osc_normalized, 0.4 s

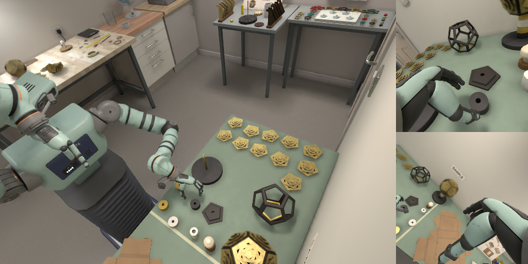R 405 -18 500, 0 0 -100, 100 0 0, 61, tips 13 -11 103, 13 89 104, 5 37 62. L 548 194 63, 31 -29 -91, -68 -74 0, 56, tips 13 -5 104, 18 -74 105, 3 -74 105. Base. Camera 942 -58 927, -50 47 -73, 79 59 -16

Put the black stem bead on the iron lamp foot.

[0.000, 0.000, 0.000, 0.000, 0.000, 0.000, -0.51, 0.000, 0.000, 0.000, 0.000, 0.000, 0.000, 0.000, 0.000, 0.000, 0.089, -0.054, -0.217, 0.010, -0.006, 0.014, -0.40, 0.000, 0.000, 0.000, 0.000, 0.000, 0.000, 0.000, 0.000, 0.000, 0.000, 0.000, 0.000]
